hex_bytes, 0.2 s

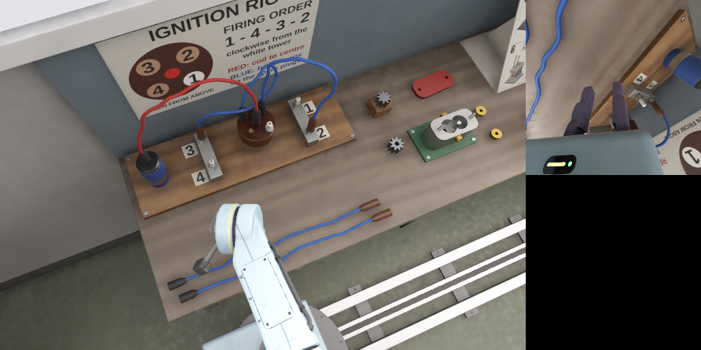R -81 829 189, -27 93 25, -90 -34 26, 28. Base. Camera 939, 2 94 35, 100 -2 0

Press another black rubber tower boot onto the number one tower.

95F7F285580691C9759BC800800800
